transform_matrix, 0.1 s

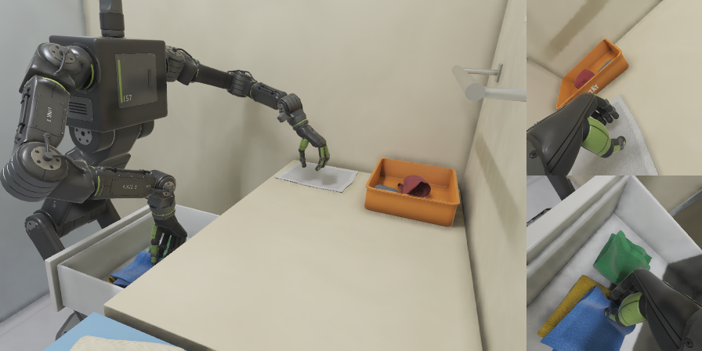R 276 -161 716, 0 -47 -88, 1 88 -47, 5, tips 15 31 125, 21 51 126, 3 51 127, -12 47 122, -28 49 109. L 541 343 891, 0 0 -100, -100 4 0, 35, tips 15 -22 124, 21 -72 125, 4 -72 125, -12 -73 122, -28 -74 109. Base. Camera 859 -877 1293, -35 87 -34, 92 39 5
right matrix: -1.000 0.006 0.002 0.276 0.004 0.883 -0.469 -0.161 -0.005 -0.469 -0.883 0.716; gripper: 0.005; thumb: 0.015 0.031 0.125; index: 0.021 0.051 0.126; middle: 0.003 0.051 0.127; ring: -0.012 0.047 0.122; little: -0.028 0.049 0.109
left matrix: -0.044 -0.999 0.001 0.541 -0.999 0.044 -0.004 0.343 0.004 -0.001 -1.000 0.891; gripper: 0.035; thumb: 0.015 -0.022 0.124; index: 0.021 -0.072 0.125; middle: 0.004 -0.072 0.125; ring: -0.012 -0.073 0.122; little: -0.028 -0.074 0.109
base: 0.000 0.000 0.000

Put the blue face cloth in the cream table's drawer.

right matrix: -1.000 0.006 0.002 0.276 0.005 0.882 -0.470 -0.160 -0.005 -0.470 -0.882 0.715; gripper: 0.000; thumb: 0.017 0.054 0.118; index: 0.020 0.039 0.121; middle: 0.004 0.042 0.123; ring: -0.012 0.047 0.121
left matrix: -0.044 -0.999 0.000 0.541 -0.999 0.044 -0.005 0.342 0.005 -0.001 -1.000 0.891; gripper: 0.034; index: 0.021 -0.071 0.125
